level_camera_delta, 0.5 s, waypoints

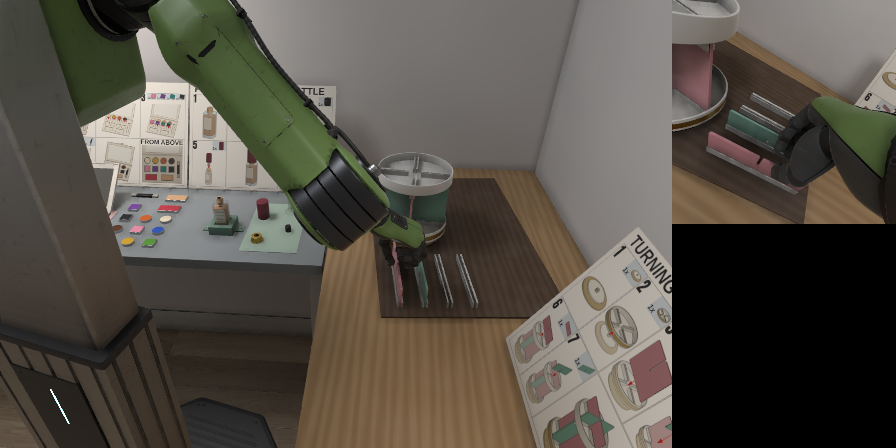R 126 587 751, 0 99 14, 100 0 -2, 16, tips 15 31 125, 24 63 125, 6 63 126, -10 40 66. Base. Camera 670, 0 55 83, 100 0 0

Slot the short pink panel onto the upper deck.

R501539500500500500501t500500500i500500500m500500500r500500500
